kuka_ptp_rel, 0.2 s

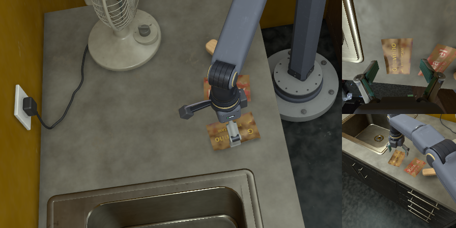R joints -18 68 -3 36 3 76 51, 689 178 38, 0 0 -100, -57 -82 0, 96. Camera 1110 552 1171, -28 -39 -88, -63 76 -14

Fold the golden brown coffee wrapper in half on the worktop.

PTP_REL {A1 0.29, A2 2.21, A3 -0.29, A4 -3.58, A5 -0.14, A6 1.13, A7 0.34}
GRIP(88.9)
